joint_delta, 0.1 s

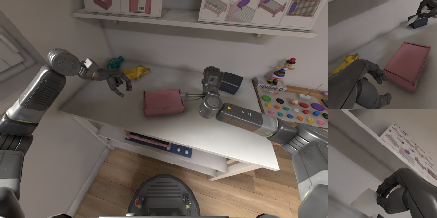R joints 64 45 -73 117 -28 -82 87, 603 -213 179, 82 -22 -53, 51 -14 85, 0, tips 15 41 123, 23 51 125, 6 51 125, -10 43 56, -22 42 51. L joints 61 50 -36 106 81 -77 21, 505 179 159, -15 -32 -94, -88 47 -2, 29, tips 15 -25 124, 23 -69 125, 6 -69 126, -10 -40 66, -21 -39 60. Torso joints 216. Base. Head 0 46. Camera 131 0 515, 61 0 -79, 0 -100 0

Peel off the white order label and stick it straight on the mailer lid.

R501460479519482503490500t501512495i499492497m499493496r500500500l500500500 L524471479478488486462501t500500500i501500501m500500500r500500500l500500500
